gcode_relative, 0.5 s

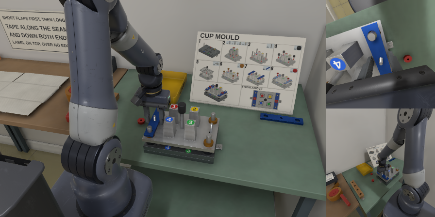R 372 -49 90, 0 -1 -100, 0 100 -1, 40. Base. Camera -297 -297 681, 76 24 -61, 27 -96 -5

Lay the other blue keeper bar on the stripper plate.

G91 G1 X0.9 Y-0.3 Z23.2 A0.1 B0.0 C0.2 S41.1
